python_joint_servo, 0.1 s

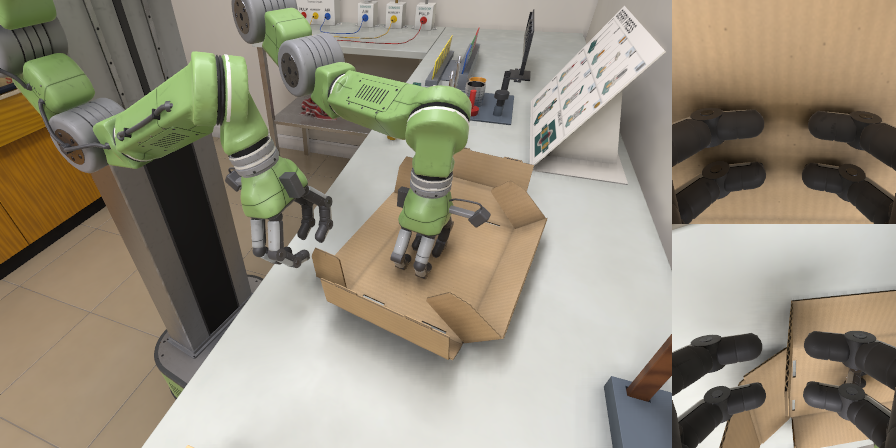R joints -5 -38 60 96 143 122 56, 435 -145 926, 31 13 -94, 2 99 14, 24, tips 18 -20 131, 18 20 130, -18 20 131, -18 -20 131. L joints -22 21 35 40 142 116 -107, 568 -3 846, 1 -1 -100, -2 -100 1, 25, tips 18 21 127, 18 -19 127, -18 -19 126, -18 20 127. Torso joints 742. Base. Camera 715 -486 1319, -43 66 -62, 85 53 -3
right.servo_j([-0.079, -0.668, 1.045, 1.676, 2.504, 2.137, 0.986])
right.gripper.move(0.024)
right.move_thumb(0.018, -0.020, 0.131)
right.move_index(0.018, 0.020, 0.130)
right.move_middle(-0.018, 0.020, 0.131)
right.move_ring(-0.018, -0.020, 0.131)
left.servo_j([-0.387, 0.359, 0.606, 0.698, 2.472, 2.021, -1.872])
left.gripper.move(0.025)
left.move_thumb(0.018, 0.021, 0.127)
left.move_index(0.018, -0.019, 0.127)
left.move_middle(-0.018, -0.019, 0.126)
left.move_ring(-0.018, 0.020, 0.127)
torso.move(0.742)
base.move(0.000, 0.000, 0.000)

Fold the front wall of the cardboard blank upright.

right.servo_j([-0.103, -0.641, 0.961, 1.660, 2.556, 2.031, 1.061])
left.servo_j([-0.385, 0.368, 0.575, 0.687, 2.484, 1.997, -1.861])
left.gripper.move(0.034)
left.move_thumb(0.018, 0.025, 0.130)
left.move_index(0.018, -0.025, 0.131)
left.move_middle(-0.018, -0.024, 0.130)
left.move_ring(-0.018, 0.025, 0.130)
